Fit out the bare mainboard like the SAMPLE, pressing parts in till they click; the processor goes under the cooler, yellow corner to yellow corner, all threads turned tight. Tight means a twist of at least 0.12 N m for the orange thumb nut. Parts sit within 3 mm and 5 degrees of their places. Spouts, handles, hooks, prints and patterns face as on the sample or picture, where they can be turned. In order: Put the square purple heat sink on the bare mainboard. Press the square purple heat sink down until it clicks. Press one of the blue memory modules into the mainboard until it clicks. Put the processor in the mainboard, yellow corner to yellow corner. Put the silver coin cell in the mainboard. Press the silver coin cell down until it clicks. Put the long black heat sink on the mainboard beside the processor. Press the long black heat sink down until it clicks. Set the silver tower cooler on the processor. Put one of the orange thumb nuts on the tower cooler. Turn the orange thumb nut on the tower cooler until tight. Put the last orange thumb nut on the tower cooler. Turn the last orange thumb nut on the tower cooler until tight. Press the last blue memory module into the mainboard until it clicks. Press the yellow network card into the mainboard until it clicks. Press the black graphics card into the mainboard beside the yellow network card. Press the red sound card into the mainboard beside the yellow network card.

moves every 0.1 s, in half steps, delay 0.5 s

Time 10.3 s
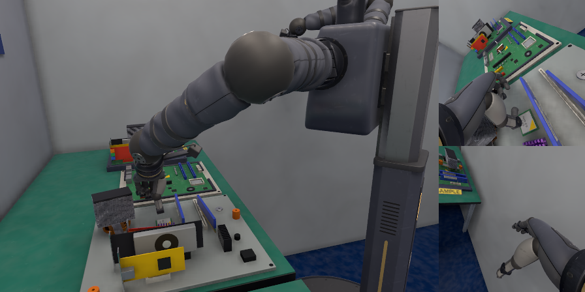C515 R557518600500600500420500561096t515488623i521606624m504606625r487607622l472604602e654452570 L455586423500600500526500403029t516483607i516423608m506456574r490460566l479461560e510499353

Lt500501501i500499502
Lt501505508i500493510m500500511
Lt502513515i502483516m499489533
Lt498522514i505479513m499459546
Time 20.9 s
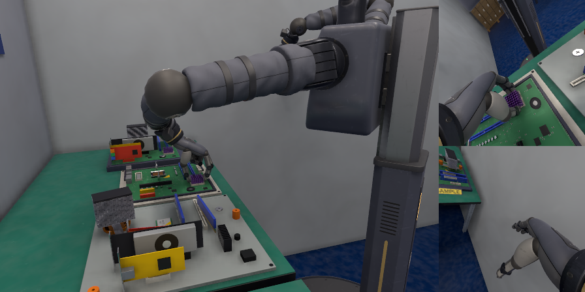C515 R558518600500600500420500561096t515488623i521606624m504606625r487607622l472604602e654452570 L476585469500600500403500474031t515477624i523431625m507431624r490457556l478458551e471512396

R496500502
hold
hold
hold
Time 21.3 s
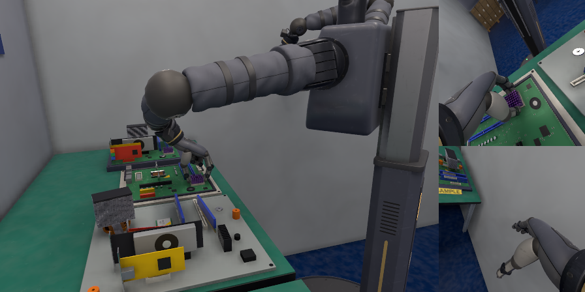C515 R558518600500600500420500561096t515488623i521606624m504606625r487607622l472604602e654453570 L476586469500600500403500474031t515478624i523432625m507432624r490457556l478458551e471512396

hold
L498512498t501481495i499509498m499508498
L498502498t499500500i500501500m500501500
Lt500501500i500499500m500499500
L498504498t500502500i500497500m500498500
Lt501503500i500497500m500497500
L500500500t501505500i500495500m500495500r500501502l500501501
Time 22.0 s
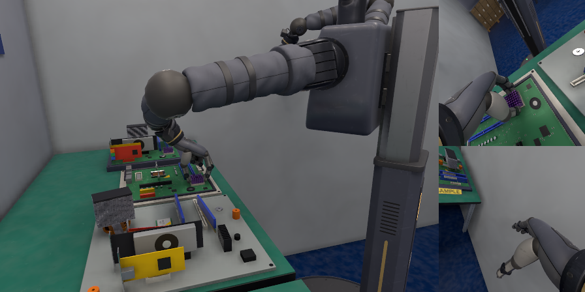C515 R558518600500600500420500561096t515488623i521606624m504606625r487607622l472604602e654453570 L476586469500600500403500474031t515478624i523432625m506431624r490457556l478458551e471512396

Lt500503500m500495500r501504503l501502505
Lt500501500m500498500r500501505l500501503
L500498500t500499500r500501504l501502503
L500486500m500500501r500499505l501502503
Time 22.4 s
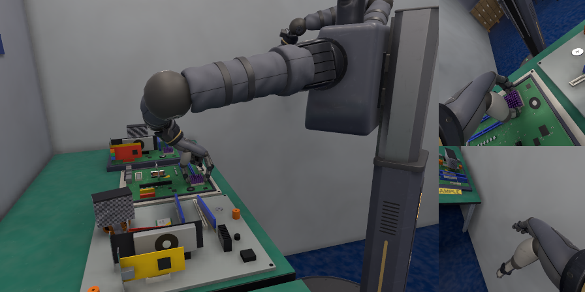C515 R558518601500600500420500561096t515488623i521606624m504606625r487607622l472604602e654453570 L476586469500600500403500474037t515480624i523429625m506429625r490457556l478458551e471512395

L500474502
L498472504r500499503
L496478508r500500502l500500501
L498488506
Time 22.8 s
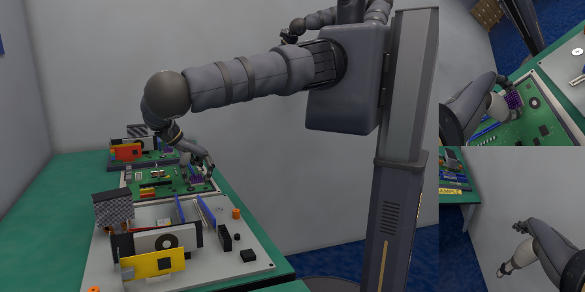C515 R558518601500600500420500561096t515488623i521606624m504606625r487607622l472604602e654453570 L476586469500600500403500474044t515484624i523424625m506424625r490459560l478460555e471512395

Lr500501501l500499501
Lr500501501
Ll500499501
Lt500496500i500503501m500505500
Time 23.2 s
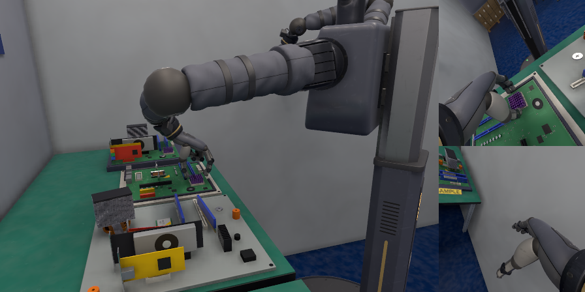C515 R558518601500600500420500561096t515488623i521606624m504606625r487607622l472604602e654453570 L476581469500600500403500474044t515483624i523424625m506424626r490459564l479462558e472511395

Lt500488500i500511501m500513500
Lt499488500i500512500m500513500
Lt499489500i500514500m500512500
Lt500494500i500507500
Li500505500
Lt500500499i500502499m500501499
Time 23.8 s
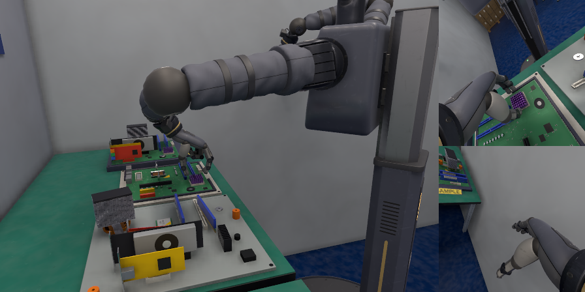C515 R558518601500600500420500561096t515488623i521606624m504606625r487607622l472604602e654453570 L476580470500600500403500474042t516482624i523425625m506425626r490460566l478461559e471511395

Lt501494498i500504498m500503498r500500499l501500499
Lt500497500i501500500m500500499r499500500l501500500
Lt500495499i500502499m500502499r500500499
Lt501488496i499506498m499506498r500500498l500500498
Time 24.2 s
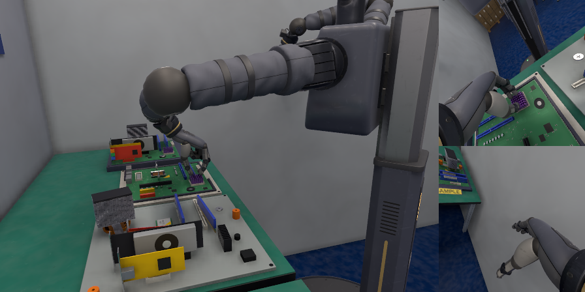C515 R558518601500600500420500561096t515488623i521606624m504606625r487607622l472604602e654453570 L476580470500600500403500474013t515468625i523440626m506441626r490460566l478461559e471511395

Lt502481492i498510496m499510496r500500497
Lt501487495i499506498m500506497r500500497l501500497
Lt499509504i501495502m501493503r500500502l500500502
L500506500t499510504r500500502l500500502
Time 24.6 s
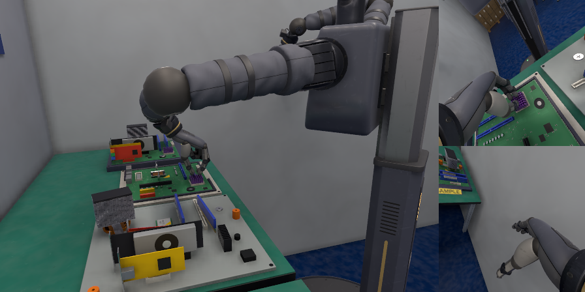C515 R558518601500600500420500561096t515488623i521606624m504606625r487607622l472604602e654453570 L476580470500600500403500474006t515464624i524443625m506443624r490460566l479461559e471511395

L500512500r500500502
L500514500r500500501l500500501
L500514500e498496504
L500518500
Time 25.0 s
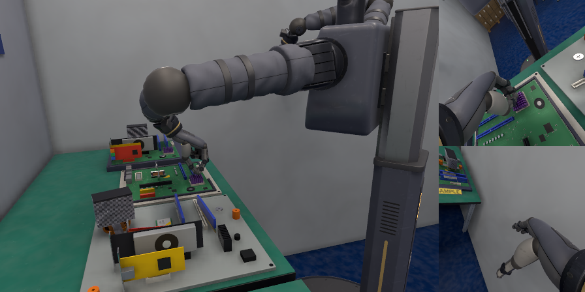C515 R558518601500600500420500561096t515488623i521606624m504606625r487607622l472604602e654453570 L476580470500600500403500474000t516455621i523447624m506448622r490460563l479461557e471511395

L498524500500500500500i500499500
L498530498
L498534498i499498500
L498534500i499498501
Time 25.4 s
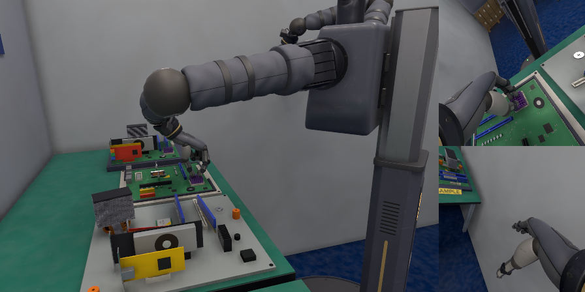C515 R558518601500600500420500561096t515488623i521606624m504606625r487607622l472604602e654453570 L476581470500600500403500474007t515464624i524443625m507442625r490460566l478461559e471511396

hold
hold
L498512498t500506501i500493501m499494501
L498492498t500507501i500491501m499493501
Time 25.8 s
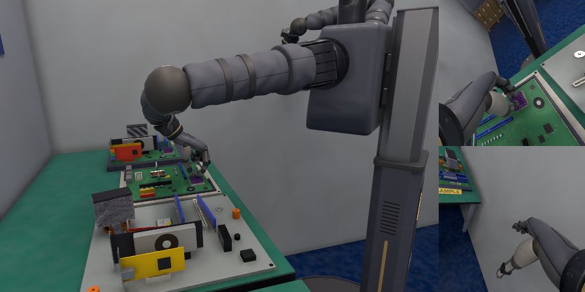C515 R558517600500600500420500561096t515488623i521606624m504606625r487607622l472604602e654453570 L476582470499600500403499474007t515464624i524442625m507442625r490460566l478461559e471510396

L498470496t500508501i500491501m500493501
L503454484t500503500i500498500m500498500
R504498498 L512458455500498500500t500499500i500502500m500501500
L516470427500496500500i501503500
L515482409500496500500m500502500
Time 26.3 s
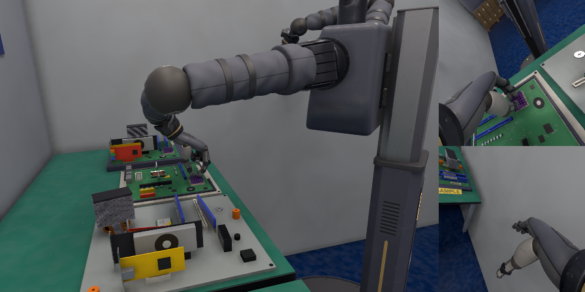C515 R558518600500600500420500561096t515488623i521606624m504606625r487607622l472604602e654453570 L476582470499600500403499474008t515464624i523442625m506441625r490460566l478461559e471510396

L517492399500496498500
L519498397500494498500
L519500399500494500500
L519502399498496500500
